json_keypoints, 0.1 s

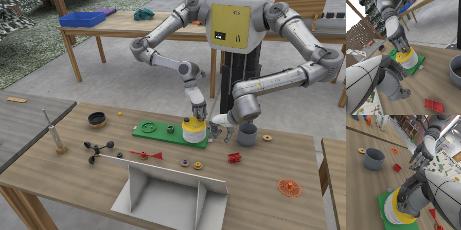R 532 52 122, 0 -2 -100, 57 82 -2, 28, tips 15 29 134, 26 73 136, 7 72 135, -11 43 69. L 627 216 132, -1 0 -100, 12 99 0, 33, tips 15 -26 134, 26 -75 135, 7 -75 136, -11 -44 71. Base. Camera 1369 545 847, -64 -50 -59, -57 82 -7
{"right": {"points": [531.7, 55.0, 241.9, 518.6, 32.6, 122.3, 545.8, 72.2, 121.5], "thumb": [15.0, 28.6, 134.1], "index": [26.0, 73.3, 135.9], "middle": [6.5, 72.5, 135.0], "ring": [-10.6, 43.2, 69.3]}, "left": {"points": [627.9, 216.0, 251.6, 629.9, 241.8, 131.5, 623.7, 189.5, 131.7], "thumb": [14.5, -26.1, 134.4], "index": [26.0, -75.1, 135.4], "middle": [6.9, -74.9, 135.5], "ring": [-10.6, -43.5, 71.4]}, "base": [0.0, 0.0, 0.000]}

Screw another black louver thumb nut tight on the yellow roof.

{"right": {"points": [533.3, 53.4, 243.0, 530.0, 29.2, 123.1, 536.4, 76.7, 122.9], "thumb": [14.8, 28.3, 134.5], "index": [26.0, 72.7, 135.9], "middle": [6.5, 71.8, 134.9], "ring": [-10.6, 43.5, 70.6]}, "left": {"points": [628.0, 217.1, 251.1, 629.9, 242.7, 130.9, 623.8, 190.3, 131.3], "thumb": [14.6, -25.7, 133.6], "index": [26.0, -75.2, 135.5], "middle": [6.7, -75.1, 135.5], "ring": [-10.6, -43.5, 71.5]}}
